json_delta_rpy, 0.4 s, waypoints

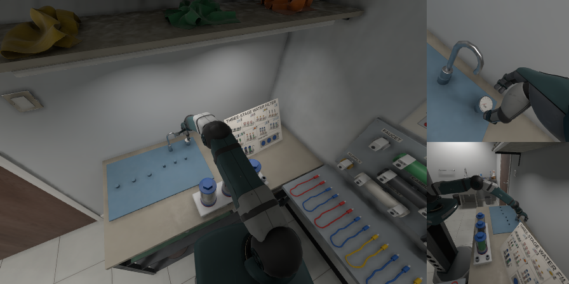R 782 202 99, -1 0 -100, 97 25 -1, 56, tips 15 11 124, 23 82 125, 6 82 126. Base. Head -10 49. Camera 17 160 893, 65 -11 -75, -17 -98 0

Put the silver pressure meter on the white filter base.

{"arm": {"position": {"x": -1.0, "y": -0.4, "z": -43.0}, "rotation": {"roll": 0.1, "pitch": -0.3, "yaw": -0.1}, "thumb": {"thumb_x": 0.3, "thumb_y": -0.1, "thumb_z": 0.3}, "index": {"index_x": 0.0, "index_y": 0.2, "index_z": 0.0}, "middle": {"middle_x": 0.0, "middle_y": 0.2, "middle_z": 0.0}}}
